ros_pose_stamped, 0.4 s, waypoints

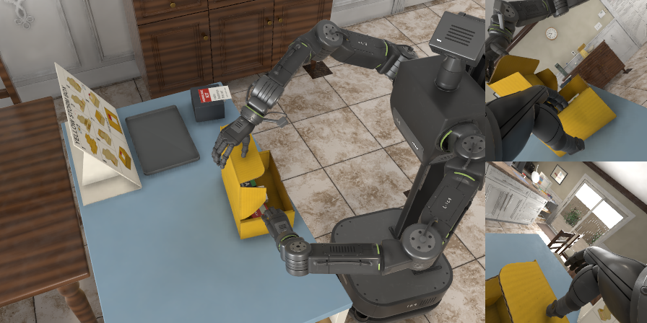R 689 49 1097, 22 12 -97, 86 45 25, 70, tips 12 -2 105, 18 81 106, 3 80 105, -10 81 103, -23 80 90. L 589 160 898, 4 -49 -87, -4 87 -49, 61, tips 13 -3 104, 17 -76 105, 4 -76 105, -10 -76 102, -23 -76 91. Base. Camera 867 895 2046, -16 -65 -74, -97 25 -1
right_pose: {position: {x: 0.6887, y: 0.0493, z: 1.0965}, orientation: {x: 0.512, y: 0.850, z: 0.107, w: 0.063}}
right_gripper: {position: 0.0699}
right_thumb: {thumb_x: 0.0120, thumb_y: -0.0020, thumb_z: 0.1046}
right_index: {index_x: 0.0181, index_y: 0.0806, index_z: 0.1055}
right_middle: {middle_x: 0.0031, middle_y: 0.0804, middle_z: 0.1050}
right_ring: {ring_x: -0.0102, ring_y: 0.0808, ring_z: 0.1025}
right_little: {little_x: -0.0227, little_y: 0.0802, little_z: 0.0897}
left_pose: {position: {x: 0.5888, y: 0.1601, z: 0.8982}, orientation: {x: -0.026, y: 0.967, z: -0.255, w: 0.012}}
left_gripper: {position: 0.0605}
left_thumb: {thumb_x: 0.0127, thumb_y: -0.0026, thumb_z: 0.1043}
left_index: {index_x: 0.0173, index_y: -0.0755, index_z: 0.1050}
left_middle: {middle_x: 0.0036, middle_y: -0.0760, middle_z: 0.1052}
left_ring: {ring_x: -0.0102, ring_y: -0.0757, ring_z: 0.1020}
left_little: {little_x: -0.0232, little_y: -0.0761, little_z: 0.0914}
base: {forward: 0.0000, left: 0.0000, turn_left: 0.000}

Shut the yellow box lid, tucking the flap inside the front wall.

right_pose: {position: {x: 0.6189, y: 0.0495, z: 1.0571}, orientation: {x: 0.512, y: 0.849, z: 0.113, w: 0.069}}
right_gripper: {position: 0.0697}
right_thumb: {thumb_x: 0.0127, thumb_y: -0.0016, thumb_z: 0.1043}
right_index: {index_x: 0.0182, index_y: 0.0809, index_z: 0.1053}
right_middle: {middle_x: 0.0031, middle_y: 0.0805, middle_z: 0.1050}
right_ring: {ring_x: -0.0102, ring_y: 0.0810, ring_z: 0.1025}
right_little: {little_x: -0.0226, little_y: 0.0814, little_z: 0.0891}
left_pose: {position: {x: 0.5886, y: 0.1605, z: 0.8883}, orientation: {x: -0.027, y: 0.969, z: -0.245, w: 0.006}}
left_gripper: {position: 0.0456}
left_thumb: {thumb_x: 0.0126, thumb_y: -0.0026, thumb_z: 0.1043}
left_index: {index_x: 0.0172, index_y: -0.0750, index_z: 0.1050}
left_middle: {middle_x: 0.0037, middle_y: -0.0579, middle_z: 0.1042}
left_ring: {ring_x: -0.0102, ring_y: -0.0759, ring_z: 0.1020}
left_little: {little_x: -0.0235, little_y: -0.0772, little_z: 0.0906}
base: {forward: 0.0000, left: 0.0002, turn_left: 0.000}
